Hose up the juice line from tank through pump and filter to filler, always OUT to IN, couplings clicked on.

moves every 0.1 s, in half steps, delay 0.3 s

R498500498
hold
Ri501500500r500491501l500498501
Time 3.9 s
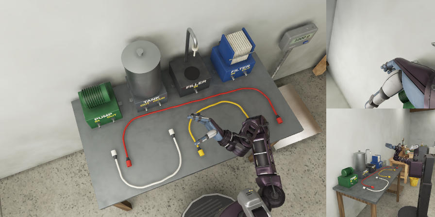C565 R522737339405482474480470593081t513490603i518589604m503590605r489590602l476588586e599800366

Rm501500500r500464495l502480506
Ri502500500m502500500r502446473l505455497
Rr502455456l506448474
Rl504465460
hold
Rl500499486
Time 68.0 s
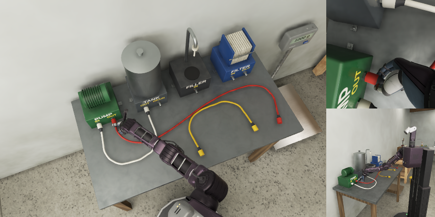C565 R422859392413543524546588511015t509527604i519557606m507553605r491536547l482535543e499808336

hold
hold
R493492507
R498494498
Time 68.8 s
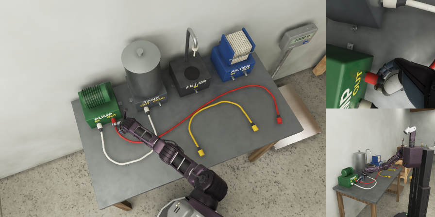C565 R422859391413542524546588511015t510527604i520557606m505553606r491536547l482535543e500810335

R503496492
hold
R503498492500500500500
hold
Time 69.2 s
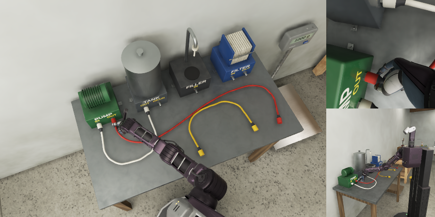C565 R422859391413542525546588512013t511528604i520558606m500549605r491536547l482535543e501810335

R501496496
R501496496500500500500
hold
hold
R501498496
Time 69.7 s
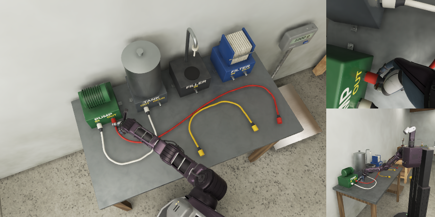C565 R422859391413542525546588512013t511528604i520558606m500549605r491536547l482535543e501810335

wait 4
Rt506531485i498480493m504487493r500500501
R501498494t503511496i499493498m505500498l501498502
Rt502489500i500506499m505514500r500499504l500499504
Rt501482500i500510499m504519500r500498507l500499504
Rt501479500i499510499m503519500l500499504
Rt500487500m501511500l500500503
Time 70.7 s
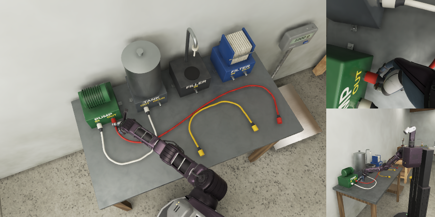C565 R422859391413542525546588512017t512527604i521560606m503553605r491535548l482533544e501810335

Rt500496500i499502500m501503500l500500503
Rr500500502l501500504
Rl501500504
Rm500499500l501500504
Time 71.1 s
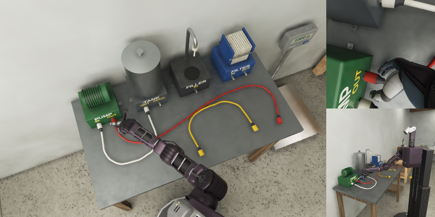C565 R422859391413542525546588512049t513509604i520569605m505570605r491534554l482533548e501810335

hold
hold
R507492493500498500500r500500499
R516482489502498502500
R530466481501498504500
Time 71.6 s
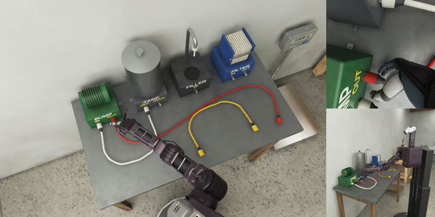C565 R422859391413542525546588512046t513510604i520569605m506569605r491534556l483532553e501810335

R542450473503496507500l500500499
R544442461504494511500
R538442448505490517500l500500498
R530450449507490518500
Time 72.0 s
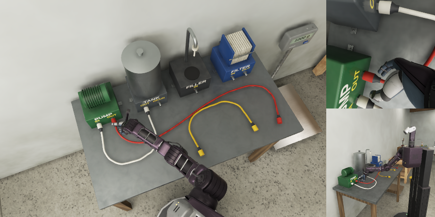C565 R429851387411539523542589514046t513510604i520569605m506569605r491534556l482533553e510816333

R520462457505490515500l500500498
R509478473
R502490488501498504500
hold
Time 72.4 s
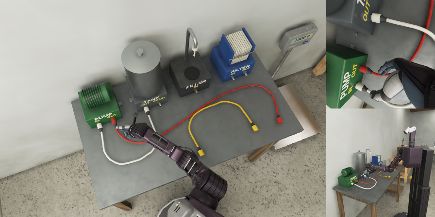C565 R434841377406528519531593520046t513510604i520569605m506569605r491534555l482533551e522823329

hold
hold
B499499500
B496495500
B491489500
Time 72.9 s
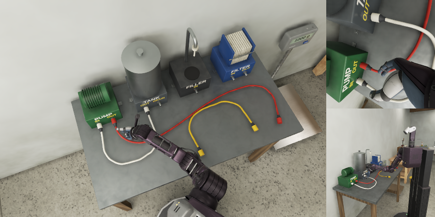C565 R434841377405527519530593520046t513510604i520569605m506569605r491534555l482533550e523823328

R504498499 B487483500
B483478500
B479473500
B475468500
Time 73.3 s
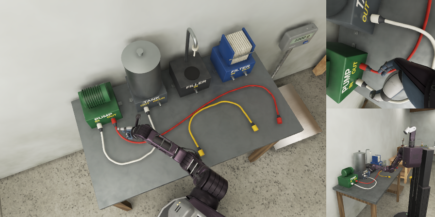C565 R437841378406527519531593520046t513510604i520569605m506569605r491534555l482533550e528823330

B472463500
B469459500
B466456500
B463453500
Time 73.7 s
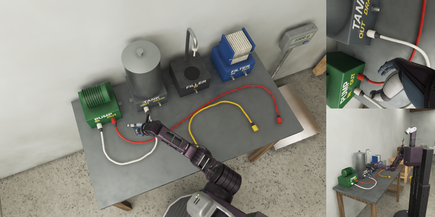C565 R455841385406527519531593520046t513510604i520569605m506569605r491534555l482533550e544823336

B461450500
R501498496 B459446500
B457444500
B456442500
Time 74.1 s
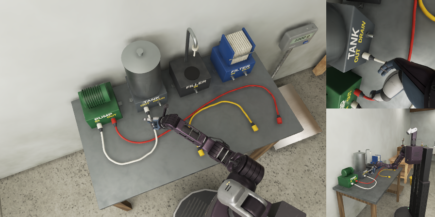C565 R478841394405527518530593520046t513510604i520569605m506569605r491534555l482533550e567823345

B455442500
B455441500
B455442500
B456443500
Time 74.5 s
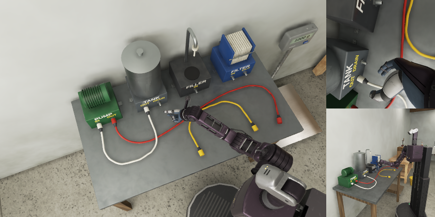C565 R503841404405527518530593520046t513510604i520569605m506569605r491534555l482533550e596823356

B456443500
B457445500
B460448500
B462450500
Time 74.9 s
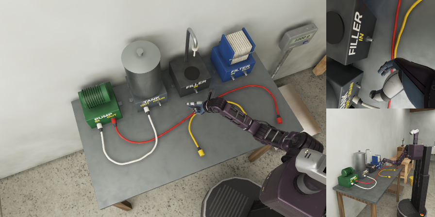C565 R533841415405527518530593520046t513510604i520569605m506569605r491534555l482533550e625823368

B464453501
B466456501
B470461500
B473465499
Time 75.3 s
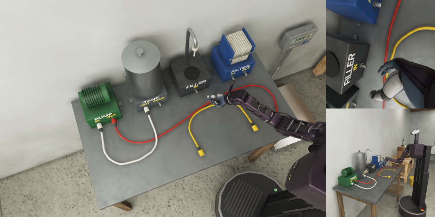C565 R562841426405527518530593520046t513510604i520569605m506569605r491534555l482533550e650823377

B477471500
B481475500
B485480500
B489485500
